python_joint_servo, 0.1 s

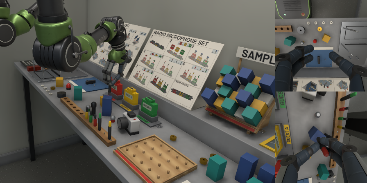R joints -33 3 102 -10 -83 -155, 418 -7 156, -28 -4 -96, -95 -12 28, 1, tips 0 -11 145, 12 6 147, -12 8 147. L joints 25 -13 136 -34 -98 -133, 327 401 272, 0 0 -100, 10 99 0, 32, tips 0 25 145, 12 -24 147, -12 -24 147. Torso joints 824. Base. Camera -110 -848 501, 59 73 -36, 79 -60 8
right.servo_j([-0.571, 0.044, 1.774, -0.177, -1.446, -2.712])
right.gripper.move(0.001)
right.move_thumb(0.000, -0.011, 0.145)
right.move_index(0.012, 0.006, 0.147)
right.move_middle(-0.012, 0.008, 0.147)
left.servo_j([0.434, -0.224, 2.369, -0.586, -1.709, -2.324])
left.gripper.move(0.032)
left.move_thumb(0.000, 0.025, 0.145)
left.move_index(0.012, -0.024, 0.147)
left.move_middle(-0.012, -0.024, 0.147)
torso.move(0.824)
base.move(0.000, 0.000, 0.000)

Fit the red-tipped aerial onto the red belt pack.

right.servo_j([-0.627, 0.209, 1.578, -0.170, -1.393, -2.726])
right.gripper.move(0.000)
right.move_thumb(0.000, -0.006, 0.143)
right.move_index(0.012, 0.003, 0.145)
right.move_middle(-0.012, 0.004, 0.145)
left.servo_j([0.435, -0.224, 2.369, -0.585, -1.709, -2.324])
left.move_middle(-0.012, -0.023, 0.146)
